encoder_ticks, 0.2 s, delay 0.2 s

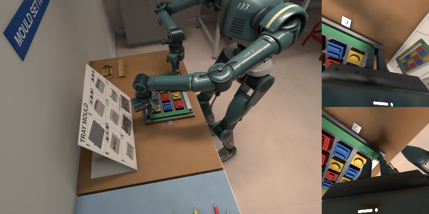R joints 60 38 -79 122 -114 96 137, 340 -112 73, 0 0 -100, -83 -56 0, 22. L joints 75 11 -84 46 -102 82 124, 601 111 53, 0 -1 -100, 100 -3 0, 9. Torso joints 430. Base. Camera 750 720 832, -22 -61 -76, -91 41 -6
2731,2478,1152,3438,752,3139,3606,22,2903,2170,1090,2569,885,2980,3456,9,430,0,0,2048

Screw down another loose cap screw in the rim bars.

2806,2489,1109,3377,803,3089,3076,22,2913,2168,1064,2565,906,2972,2841,0,429,0,0,2048
